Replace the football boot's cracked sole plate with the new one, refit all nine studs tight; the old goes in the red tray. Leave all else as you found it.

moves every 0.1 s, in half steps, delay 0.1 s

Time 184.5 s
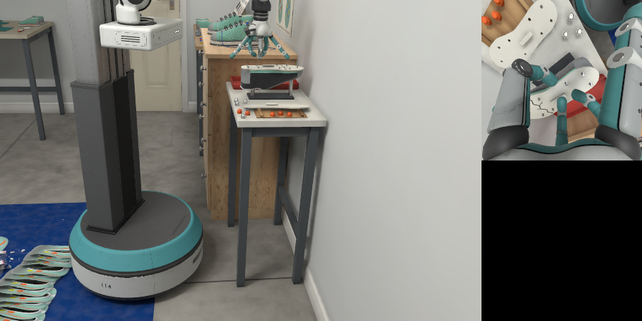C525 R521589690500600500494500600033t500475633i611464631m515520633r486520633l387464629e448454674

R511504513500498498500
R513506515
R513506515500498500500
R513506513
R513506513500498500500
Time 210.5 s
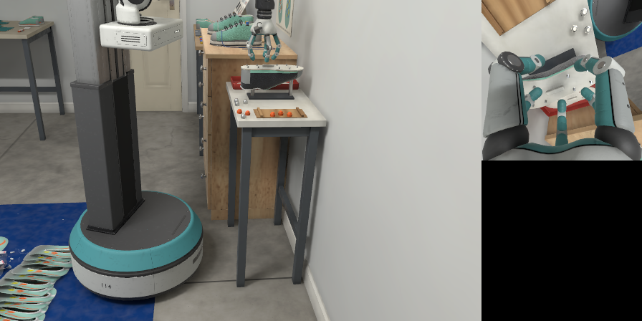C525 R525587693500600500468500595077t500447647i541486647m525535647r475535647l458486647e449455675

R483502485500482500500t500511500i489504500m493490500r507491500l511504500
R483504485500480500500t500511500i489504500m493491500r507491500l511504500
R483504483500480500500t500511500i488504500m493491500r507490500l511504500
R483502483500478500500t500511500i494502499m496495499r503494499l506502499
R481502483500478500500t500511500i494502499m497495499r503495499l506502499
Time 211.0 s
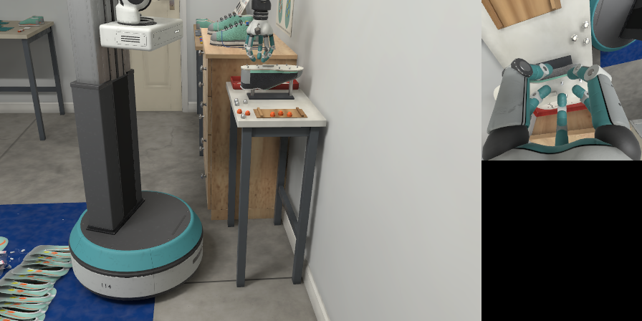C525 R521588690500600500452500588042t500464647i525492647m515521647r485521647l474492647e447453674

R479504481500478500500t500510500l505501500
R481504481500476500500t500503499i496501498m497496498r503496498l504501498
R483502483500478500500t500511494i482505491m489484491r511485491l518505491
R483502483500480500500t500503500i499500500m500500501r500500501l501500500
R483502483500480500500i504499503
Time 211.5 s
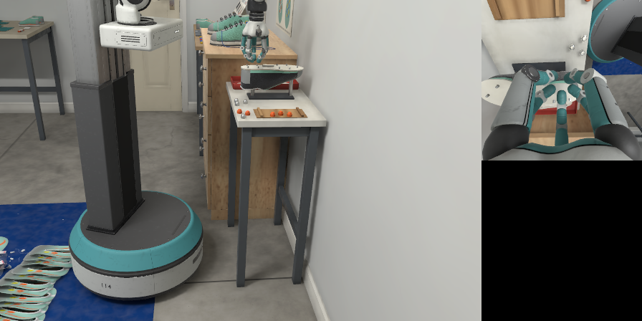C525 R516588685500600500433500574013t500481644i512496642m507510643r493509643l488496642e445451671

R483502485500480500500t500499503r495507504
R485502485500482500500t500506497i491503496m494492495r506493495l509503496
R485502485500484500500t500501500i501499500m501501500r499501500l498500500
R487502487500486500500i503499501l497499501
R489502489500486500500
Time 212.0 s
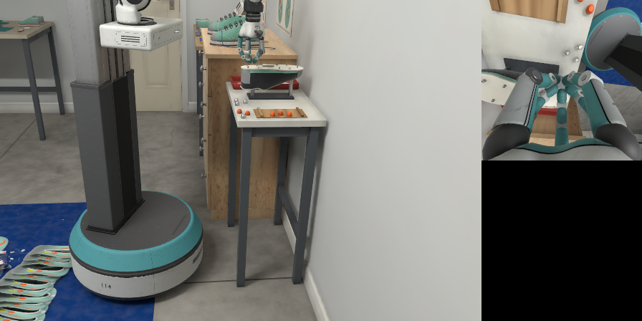C525 R513589681500600500422500562013t500483645i513496644m508511644r492511644l487496644e443451670

R489502489500486500500
R489502489500488500500
R489502489500490500500
R491502491500492500500
R493502491500492500500
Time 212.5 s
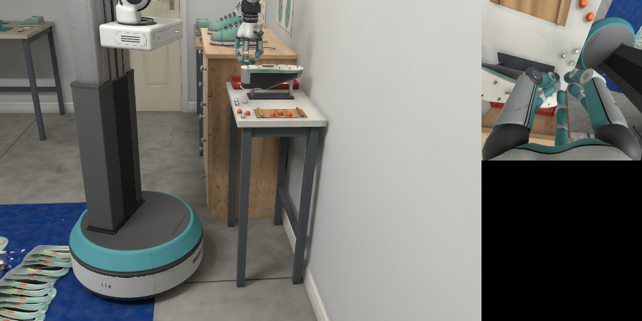C525 R511589679500600500415500553023t500480646i519494646m512516646r488516646l482494646e442450669

R492502493500492500500
R492502493500494500500
R492500495500496500500
R494500496500496500500
hold
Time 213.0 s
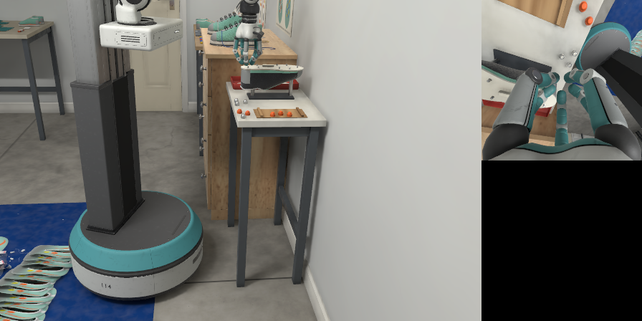C525 R509590677500600500412500547023t500480646i519494646m512516646r488516646l482494646e441450669

R496504496
R496512498
R498524498
R498532498
R496538498
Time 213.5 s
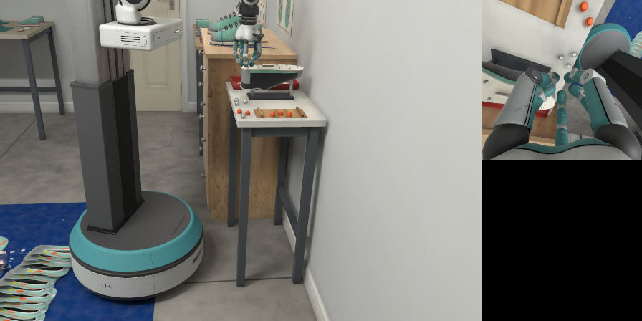C525 R509592677500600500411500546023t500480646i519494646m512516646r488516646l482494646e443450669

R496540498
R496540498
R498540498
R498540498
R496540498
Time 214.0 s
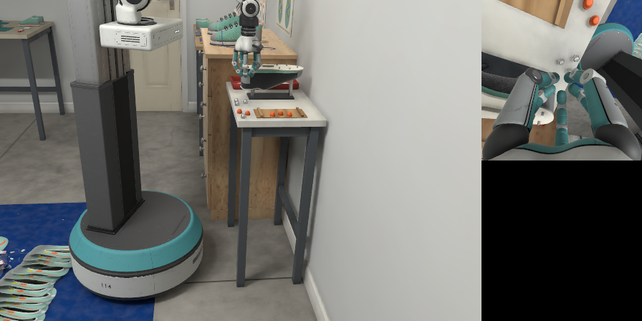C525 R509603677499600500411500546023t500480646i519494646m512516646r488516646l482494646e451455670

R496538498
R498534500
R498528500
R496516498
hold
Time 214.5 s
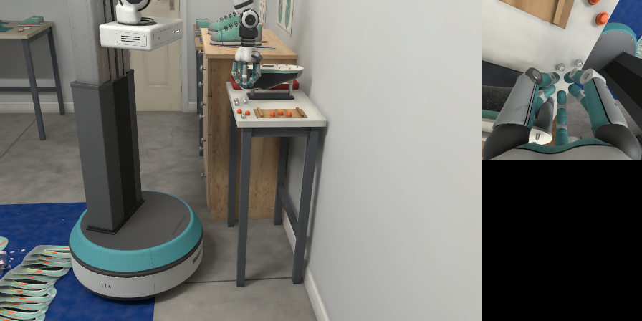C525 R509612677499600500411500546023t500480646i519494646m512516646r488516646l482494646e458460671

hold
R498500498
R498502498
R498514500
R498530500
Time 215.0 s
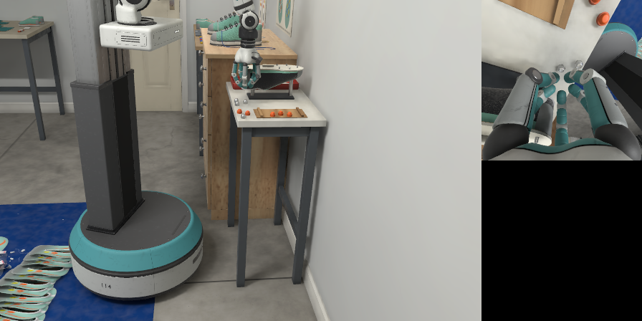C525 R509614677500600500411500546023t500480646i519494646m512516646r488516646l482494646e459461671

R500550500
R500564500
R498560500
R496544500
R496528498
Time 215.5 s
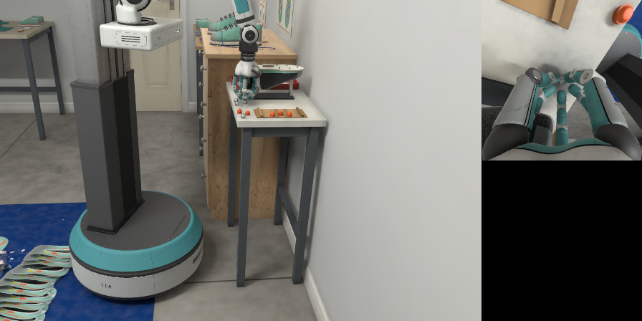C525 R510627678499600500411499546023t500480646i519494646m512516646r488516646l482494646e468470672

R498520498
R498510498
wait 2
Rt500501500i499500500m499499500r501499500l501500500
Rt500504500i496501500m497497500r503497500l504501500
R496504498
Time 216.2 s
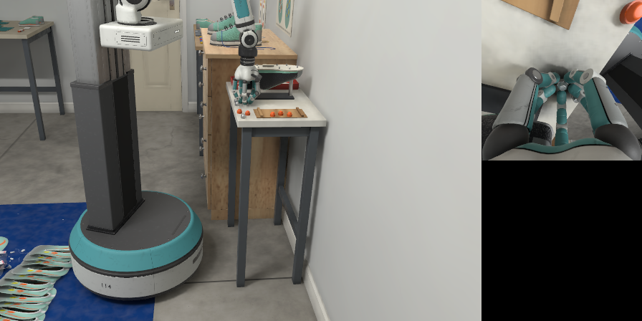C525 R510630678500600500411500546023t500481646i519494646m512516646r488515646l482494646e470473672

Rt500504500i496501500m497496500r502497500l504502500
Rt500502499i496501498m498497498r502497498l503501498
Rt500505497i492503495m496493495r505493495l507503495
Rt500506496i491503494m495492494r506492494l509503494
hold
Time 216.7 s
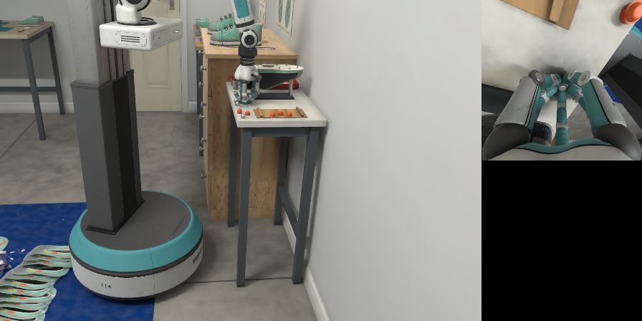C525 R510630677500600500411500546015t500484646i515495646m509513646r491513646l485495646e470473672

Rm495494496l508502496
hold
hold
R496498500
R496494500
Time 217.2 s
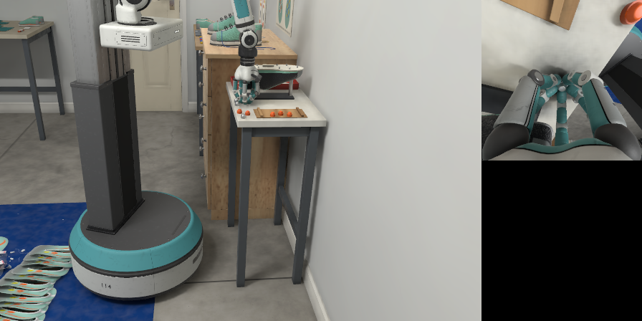C525 R510630677500600500411500546014t500485646i515495645m509512645r491512645l486495645e470473672

R498484498
R498470498
R498446498
R496422498
R496402498
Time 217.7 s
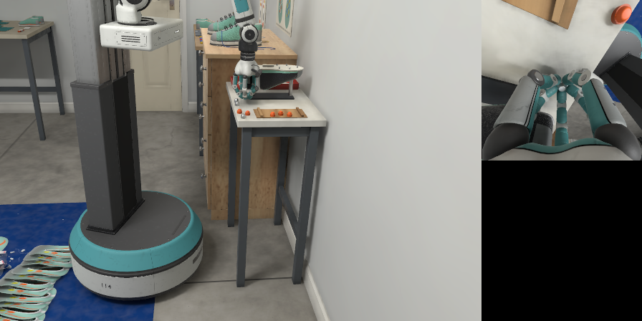C525 R510623678500600500411500546014t500485646i515495645m509512645r491512645l486495645e466467671

R498392500502498500500
R500394504502496500500
R499402514500490500500
R499426540500474500500
R499454566500458502500
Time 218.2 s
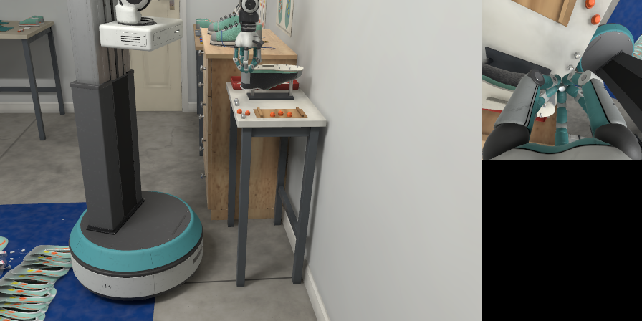C525 R509595679501600500410500543014t500485646i515495645m509512645r491512645l486495645e445452670

R502480586500446502500
R501496594500440500500
R499510578500450500500i492502496m497494497l508503496
R498522554502466500500
R498528526502482500500
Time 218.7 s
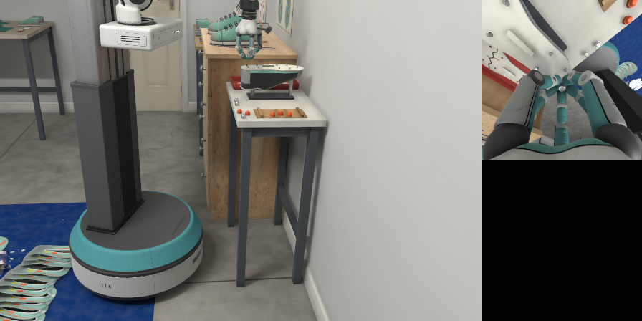C525 R510590701500600499400500498014t500485646i515495645m509512645r491512645l486495645e443451678

R498526506
R498516498
hold
hold
hold
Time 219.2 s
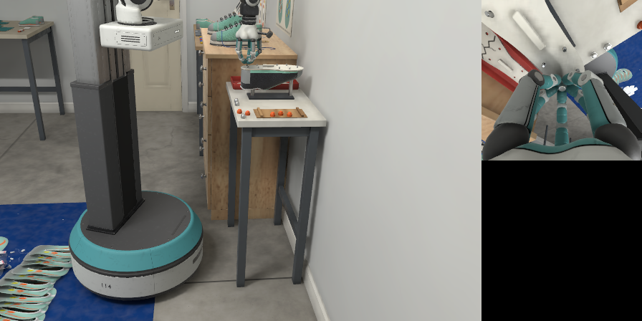C525 R510595705500600500401500490014t500485646i515495646m509512645r491512645l486495645e446454681

R496502498
R496504498
R498506498t500506497m495494496r504493496l508502496
R498506498
R498506498
R496506498
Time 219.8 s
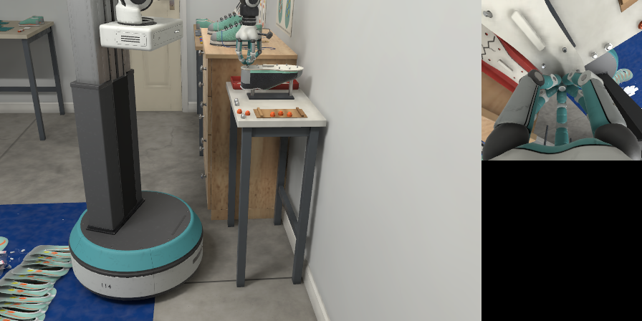C525 R510596705500600500401500490014t500485646i515495646m509512645r491512645l486495646e447454681

hold
hold
hold
R496504498t500508496i490502495m495493496r506492495l510503494
R496506498500506500500t500511494i486504492m492489493r509488492l515504491
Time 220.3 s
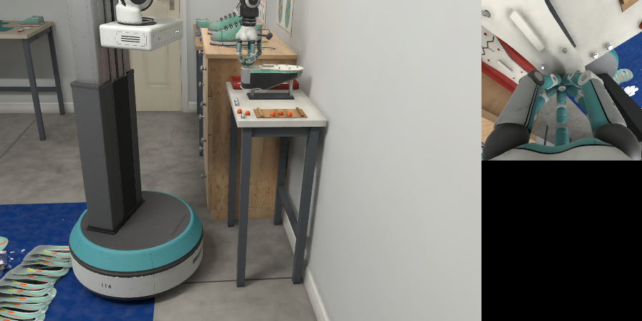C525 R510596705500600500401500490014t500484646i515495645m509512645r491512645l486495646e447454681

R496504498500542500500i485504491m492489492r509488491l515505490
R498502498500580500500t500511493m492489492
R498502496500598500500l515504491
R496500498500602500500
R496500498500604500500
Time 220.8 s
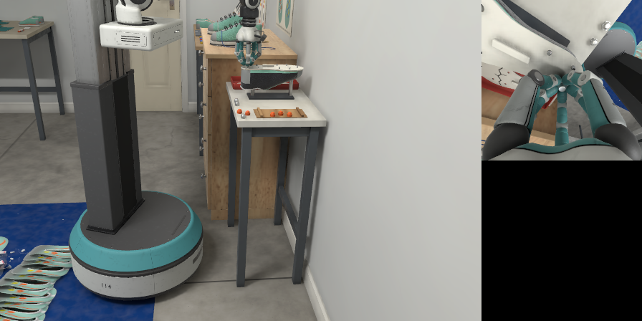C525 R510597705500600500408500539013t500485645i514495645m509512645r492512645l486495645e448455681

R496500498500602500500
R496500498500602500500i487505492r507487491
R496500498500602500500
R496500498500602500500
R496500498500602500500
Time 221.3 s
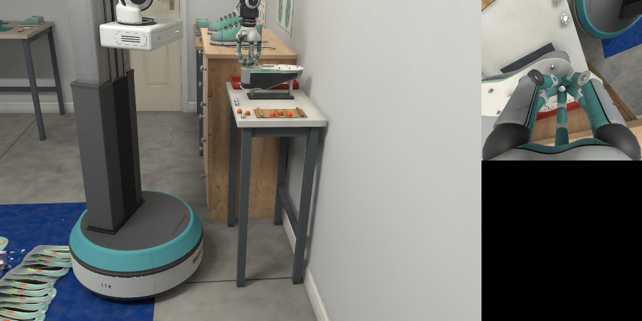C525 R510597705500600500480500598013t500485645i514495645m509512645r492512645l486495645e448455681

R498498498500602500500
R498498498500602500500t500510494i487505492m491490492r507486491l516502491
R498498498500602500500
R498498498500602498500
R498498498500602498500
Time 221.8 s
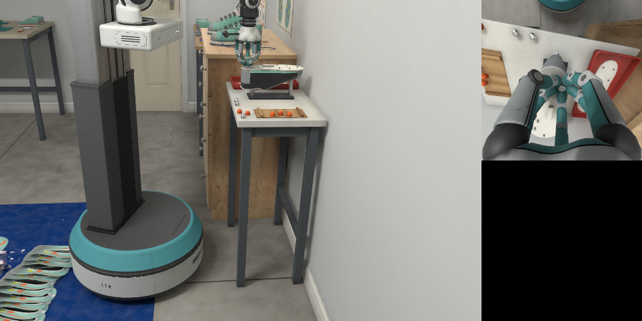C525 R510597705500600500576501565013t500485645i514495645m509512645r491512645l486494645e447455681

R498498498502602500500
R498498498502604500500
R498498498500604500500l515504491
R498498498500602500500
R498498498500602498500
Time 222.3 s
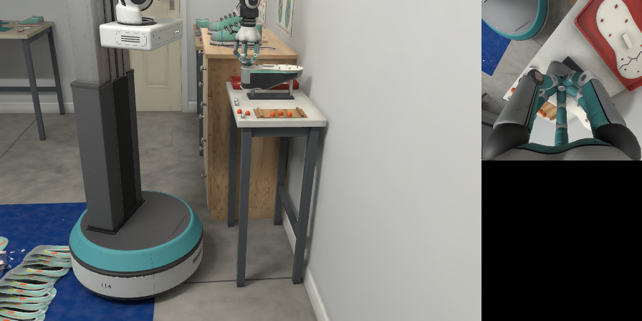C525 R510597705500600500599500483013t500485645i514495645m508512645r491512645l486494645e448455681

R498498498500602498500
R498498498500602500500
R498498498500602500500
R498498498500602498500
R498498498500602498500
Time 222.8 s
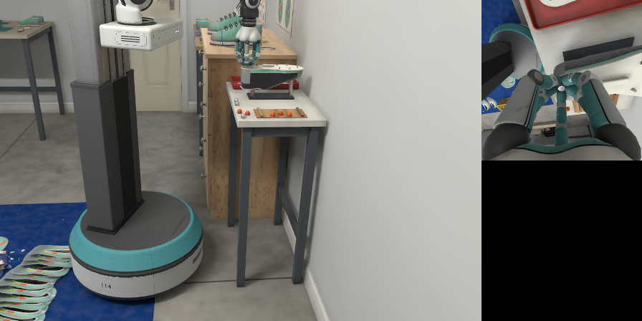C525 R510597705499600500542500409013t500485645i514495645m508512645r491511645l486494645e448455681

R498498498500602500500
R498498498500602500500
R498498498500602498500
R498498498500602498500l515505490
R498496498500592500500t500507496i490503495m494492495r506491494l511504494
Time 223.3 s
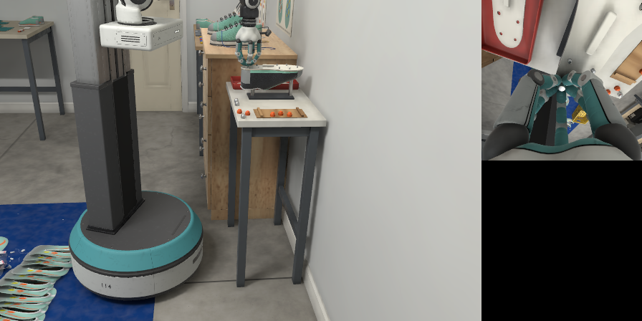C525 R510597705500600500449500414013t500485645i514495645m508512645r491511645l486494645e448455681

R498492498500554500500t500502499i497501499m498498499r502497499l503501499
R496488498500508500500t500501500i499500500m500499500r500499500l501500500
R496488498500456500500m500499500
R496496498500416500500
R498500498500400500500t500498501i502499501m501502501r499502501l498499501
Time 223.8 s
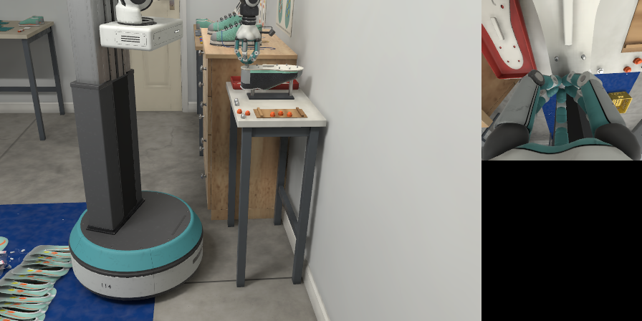C525 R510595705500600500427500432012t500486645i513496645m508511645r491511645l487495645e446454680

R496500498500398500500t500497501i503499501m502502501r499503501l497500501
R496500498500398500500t500497501i503499501m502502501l497500501
R496500498500398500500t500498501m501502501
R498500498500398500500i502500501
R498500498500398500500m501501500r500501500
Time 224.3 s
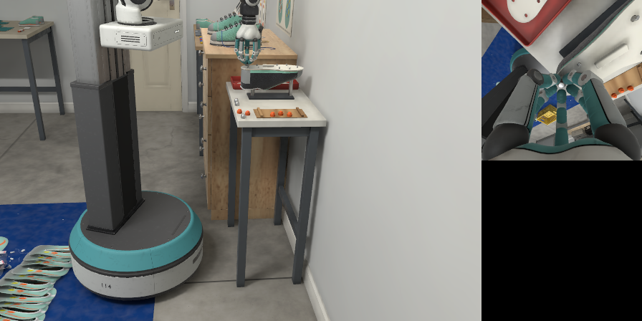C525 R510595705500600500523500403018t500483646i516494646m510514646r490513646l484495646e446454681

R496500498502398500500
R496500498502398500500
R498500498500398500500
R498502498500398500500
R496502498500398500500
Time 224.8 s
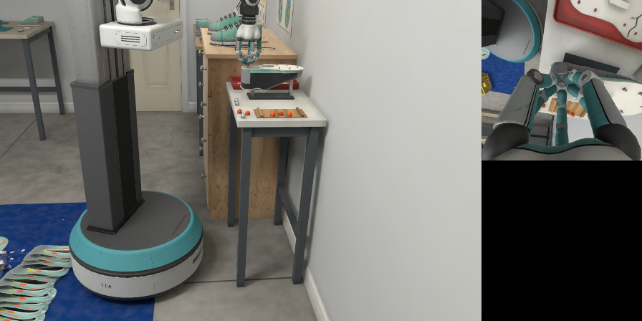C525 R510595705500600500589500455019t500482646i517495647m511514646r490514646l484495646e446454680

R496500498500398500500
R498500498500396500500
R498500498500398500500
R498500498500398500500
R498500500500398498500
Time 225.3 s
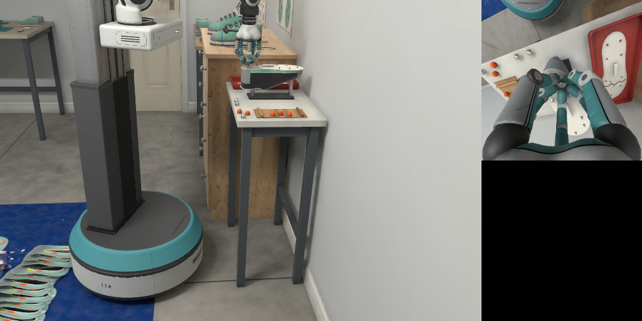C525 R510595704500600500583500556019t500482646i517495647m511514646r490514646l484495646e446454680

R496500500500398498500
R496500498500398500500
R498500498500398500500
R498502498500398500500
R496500498500398500500
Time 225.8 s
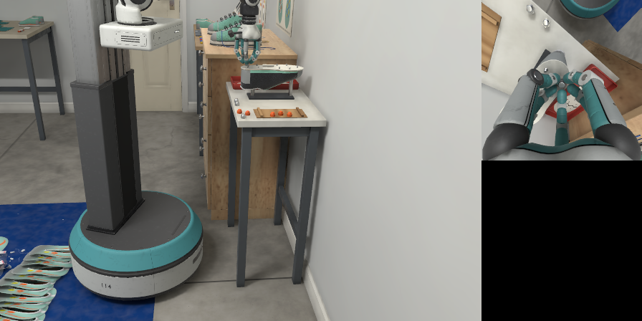C525 R510595705500600500510500600019t500482646i517495647m511514646r490514646l484495646e446454680

R496500498500398500500
R496500498500398500500
R498500498500398500500
R498500498500398500500
R498502498500398498500
